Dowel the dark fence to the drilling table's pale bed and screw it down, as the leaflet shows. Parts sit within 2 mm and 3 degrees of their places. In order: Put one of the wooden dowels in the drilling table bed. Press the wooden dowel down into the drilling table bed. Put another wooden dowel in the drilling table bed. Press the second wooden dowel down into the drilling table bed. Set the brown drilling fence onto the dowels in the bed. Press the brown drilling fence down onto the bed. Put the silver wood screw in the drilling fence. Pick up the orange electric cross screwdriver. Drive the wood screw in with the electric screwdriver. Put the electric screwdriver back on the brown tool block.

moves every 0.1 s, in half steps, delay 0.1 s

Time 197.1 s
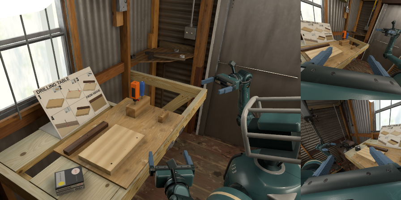C530 R573618483412507454454504589110e644686515 L519638393491507599600501509110e501706334

hold
R500498500 L500498500
R500490500e500490500 L500490500e500490500
R500480500e500480500 L500480500e500480500
R500470500e500470500 L500470500e501470502
R500462500e500462500 L500462500e500464500
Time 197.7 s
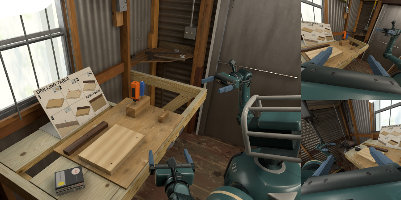C530 R573616483412507454454504589110e643684515 L519636393491507599600501509110e501704334

R500454500e500454500 L500454500e499452498
R500446500e496448501 L500446500e495444493
R500452500e498452501 L500450500e496450495
R500458500e500458500 L500456500e499456498
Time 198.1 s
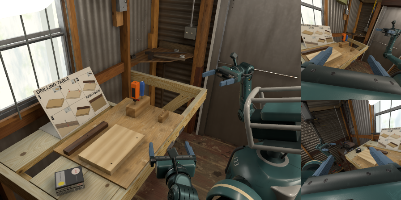C530 R573607483412507454454504589110e643674515 L519627393491507599600501509110e501694334

R500460500e502458499 L500460500e501460502
R500458500e500458500 L500460500e500460500
R500458500e500458500 L500460500e500460500
R500462500e500462500 L500462500e501462502
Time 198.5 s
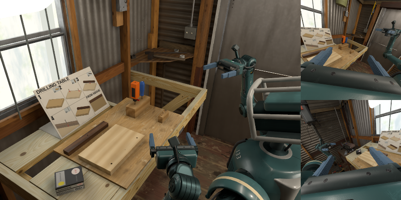C530 R573598483412507454454504589110e643665516 L519618393491507599600501509110e500685333

R500458500e500458500 L500458500e500458500
R500458500e500458500 L500458500e500458500
R500460500e500460500 L500460500e500460500
R500462500e500462500 L500462500e501462502
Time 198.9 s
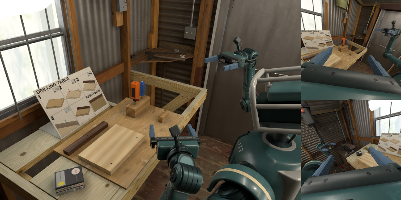C530 R573589483412507454454504589110e643657516 L519609393491507599600501509110e500676333

R500462500e500462500 L500462500e501462502
R500462500e500462500 L500462500e501462502
R500460500e500460500 L500458500e499460498
R500458500e500458500 L500458500e502458499
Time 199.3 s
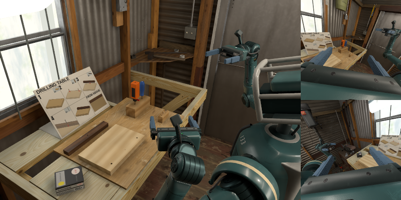C530 R573581483412507454454504589110e643649516 L519601393491507599600501509110e500668333

R500456500e500456500 L500456500e500456500
R500458500e500458500 L500458500e500458500
R500458500e500458500 L500458500e500458500
R500458500e500458500 L500458500e501460502
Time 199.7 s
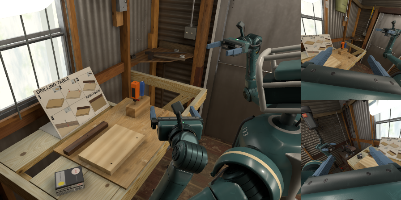C530 R573572483412507454454504589110e643640516 L519592393491507599600501509110e500659333

R500456500e500456500 L500456500e500456500
R500456500e500456500 L500458500e500458500
R500458500e500458500 L500458500e500458500
R500464500e502464499 L500464500e501466504
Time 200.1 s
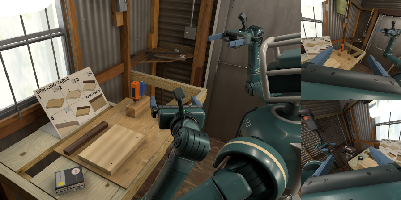C530 R573563483412507454454504589110e643631516 L519583393491507599600501509110e500650333

R500472500e506470498 L500470500e505474509
R500482500 L500482500e505484507
hold
R500498500
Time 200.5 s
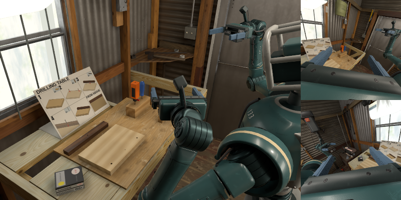C530 R573557483412507454454504589110e644624515 L519577393491507599600501509110e501645334

hold
hold
hold
B501501501
B507505506
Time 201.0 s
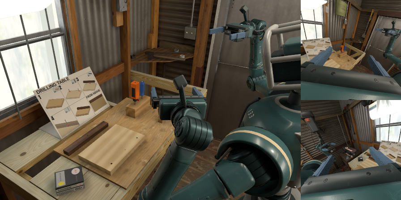C530 R573557483412507454454504589110e644624515 L519577393491507599600501509110e501644334

B515511514
B523517522
B530523529
B537528535
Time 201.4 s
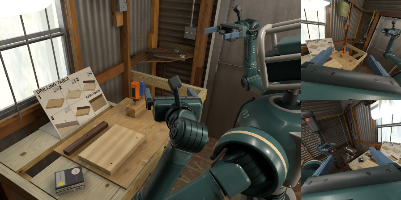C530 R564556482413507451451504587110e633624517 L513577390487507599599502513110e497644331

B542532540
B546536544
B549538547
B551540549
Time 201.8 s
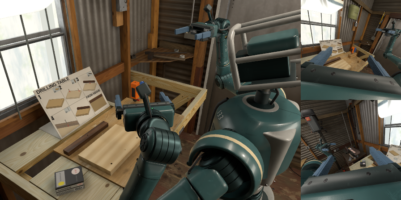C530 R532557477419507441441504581110e597624519 L492577380476507597597501524110e483644319

B550540549
B549539548
B547537546
B543533542
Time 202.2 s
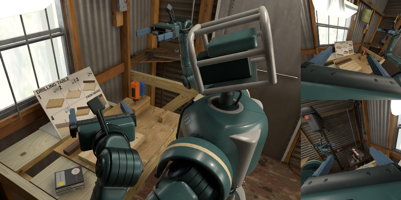C530 R493557465429507430430504572110e552624516 L467577363463507593593501537110e467644302

B538529537
B532524531
B525519524
B517513516
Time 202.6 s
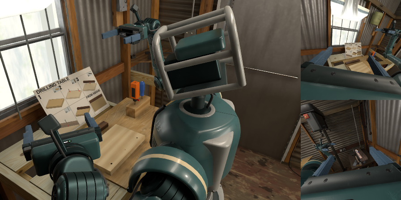C530 R467557453436507423424504564110e518624510 L451577350454507588589501546110e457644288

B509507508
hold
hold
hold
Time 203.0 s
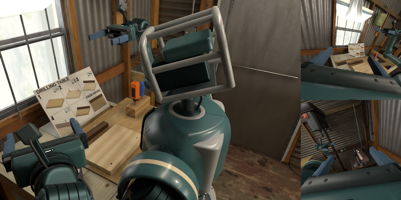C530 R457557448439507421421504561110e508624507 L445577343450507586587501550110e454644283

hold
hold
hold
hold
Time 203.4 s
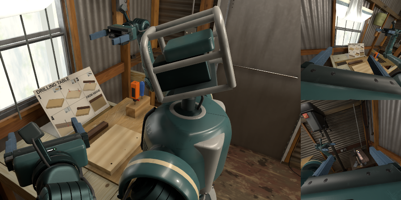C530 R457557448439507421421504561110e508624507 L446577344450507586587501550110e454644283

hold
R496504501502502499500
R491512504505506496500
R483524507510510492500e522488513
R476536511515516488500e530480516
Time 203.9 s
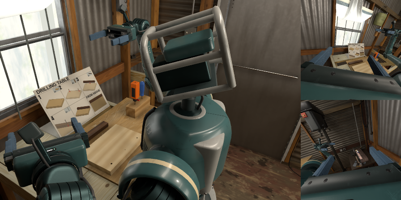C530 R457558448438509422422504563110e509624508 L446577344450507586587501550110e454644283

R470550522519522484500e540480521
R464564535524528480500e549472522
R462578551527532477500e561472524
R467588569529538474500e573466523
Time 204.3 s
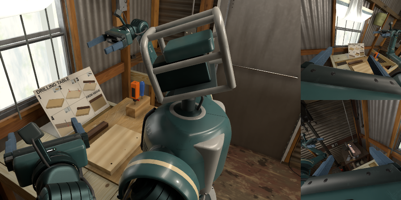C530 R450568453429526434433503574110e517620511 L446577344450507586587501550110e454644283

R476600589530542471500e583468521
R489606609530546467500e588468517
R507614628529548465500e597470512
R528618644527552464500e602472503
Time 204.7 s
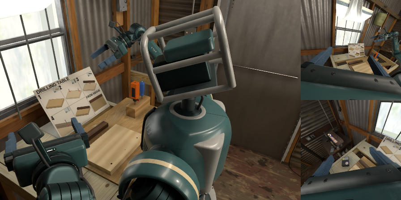C530 R445588470422552465457497590110e533613516 L446577344450507586587501550110e454644283

R553618653524554463500e607478493
R577618655520554462500e608482486
R601618650517554461500e609482482
R621616640513552463500e604490470 Le500498496
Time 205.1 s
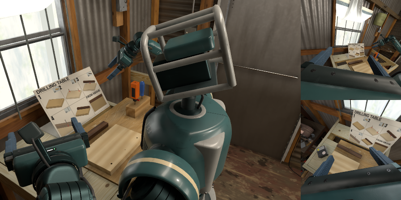C530 R455612501433574503492488599110e556608515 L446577344450507586587501550110e454644284

R636608625508550465500e598498466
R648606606504548466500e594508461
R652602583500544468500e586506456
R642590557498538473500e575508456
